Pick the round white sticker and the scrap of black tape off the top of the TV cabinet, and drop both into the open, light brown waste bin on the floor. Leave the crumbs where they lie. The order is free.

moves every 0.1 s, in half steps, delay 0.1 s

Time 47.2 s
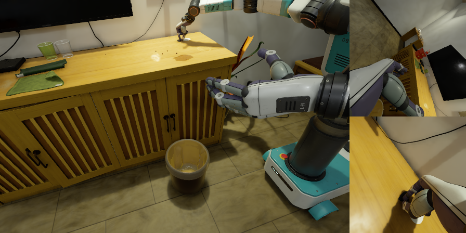C539 R503595572500600500433499574000t516543619i521556621m505530583r492526580l484528571e596539522 L525539332469498595589466529093t515510622i521397619m504395623r487394619l472398598e616595299

hold
R500496500
R499492502
R499490502
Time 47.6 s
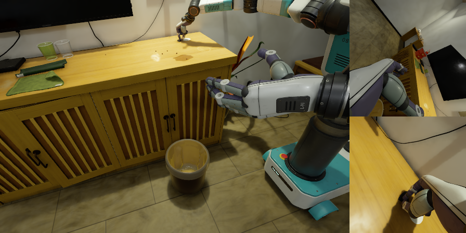C539 R503595572500600500433499574000t517543620i522556621m505529583r492526580l484528571e596539522 L525539333469498595589466529093t515510622i521397619m504395623r487394619l472398598e616595299

R499490502
R499490502
R499492502
R499492502
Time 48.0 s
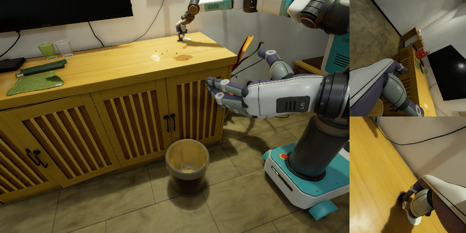C539 R503593573500600500433499574000t517543619i522556621m505529583r492526580l484528571e595538522 L525539332469498595589466529093t515510622i521397619m504395623r487394619l472398598e616595299

R499492502
R500494500
hold
hold
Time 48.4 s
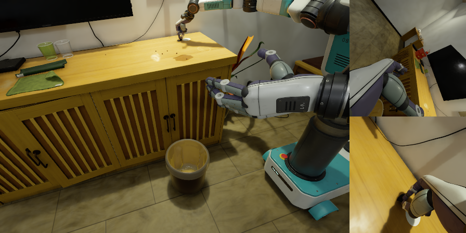C539 R503592573500600501433499574000t517543619i522556621m505529583r492526580l484528571e595537522 L525539332469498595589466529093t515510622i521397619m504395623r487394619l472398598e616595299

R498492504
R496484507
R496480507
R495480506
